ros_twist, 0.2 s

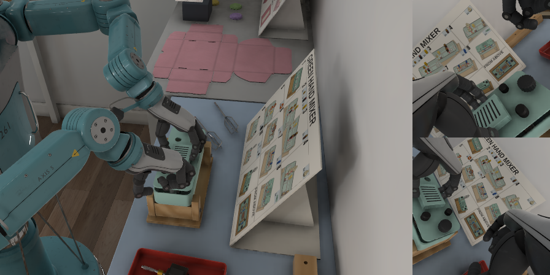R 529 -245 168, 0 0 -100, 97 26 0, 26, tips 16 19 107, 16 76 108, 6 43 74. L 553 -86 128, 2 -4 -100, -99 17 -2, 41, tips 14 -19 124, 25 -75 126, 5 -75 125. Base. Camera 603 -784 768, 1 76 -65, 100 -2 -1

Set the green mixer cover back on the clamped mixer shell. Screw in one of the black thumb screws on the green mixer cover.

right_twist: {linear: {x: 0.000, y: 0.000, z: 0.000}, angular: {x: 0.00, y: 0.00, z: 0.00}}
right_gripper: {position: 0.026}
right_thumb: {thumb_x: 0.000, thumb_y: 0.000, thumb_z: 0.000}
right_index: {index_x: 0.000, index_y: 0.000, index_z: 0.000}
right_middle: {middle_x: 0.000, middle_y: 0.000, middle_z: 0.000}
left_twist: {linear: {x: -0.001, y: -0.001, z: -0.008}, angular: {x: 0.00, y: 0.00, z: 0.00}}
left_gripper: {position: 0.027}
left_thumb: {thumb_x: 0.000, thumb_y: 0.000, thumb_z: 0.000}
left_index: {index_x: 0.000, index_y: 0.000, index_z: 0.000}
left_middle: {middle_x: 0.000, middle_y: 0.000, middle_z: 0.000}
cmd_vel: {linear: {x: 0.000, y: 0.000}, angular: {z: 0.00}}
